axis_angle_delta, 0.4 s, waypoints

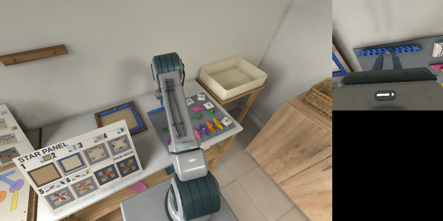R 649 -178 61, 0 0 -100, -5 -100 0, 24. Base. Camera -6 116 798, 60 -28 -75, -43 -90 0

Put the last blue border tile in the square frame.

position: -0.1 -0.4 -0.7; rotation: -0.84 0.52 -0.16 0.2
